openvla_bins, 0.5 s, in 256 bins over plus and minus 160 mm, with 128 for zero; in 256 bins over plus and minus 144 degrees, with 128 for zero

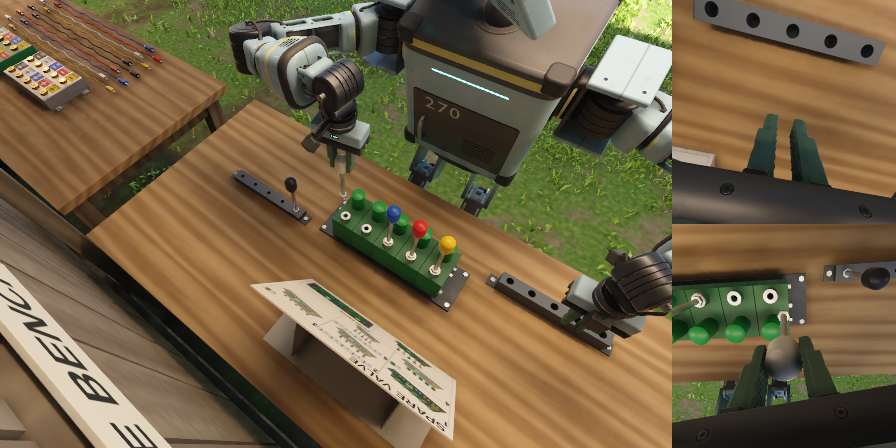R 13 -135 818, 4 52 85, -89 -37 27, 30. L 472 195 725, 2 52 85, 80 50 -33, 14. Base. Camera 904, -3 -52 -85

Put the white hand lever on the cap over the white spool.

168 173 107 126 108 96 0 128 128 128 128 128 128 33 128 128 128
